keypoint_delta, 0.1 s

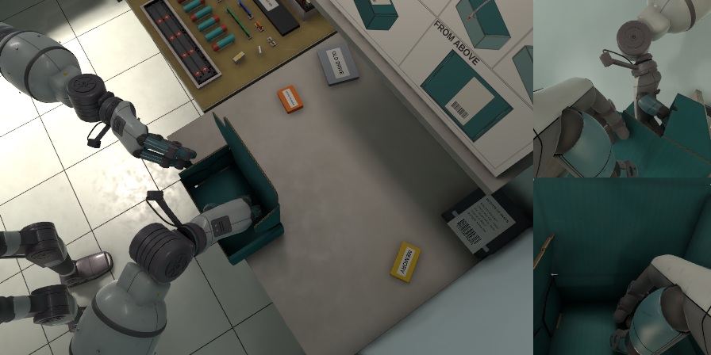R -137 904 252, -7 90 43, 98 -1 18, 13, tips 21 42 153, 29 74 155, 6 76 155. L -234 822 345, 85 49 -17, -28 71 64, 35, tips 21 -30 153, 30 -84 155, 6 -86 155. Base. Camera 934, -6 94 33, 100 6 0

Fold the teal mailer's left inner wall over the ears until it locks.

R501508500493500499502501501t500499500i500500500m498506503 L502501500499503503501497497t500501500i500494501m500500500 B500500500
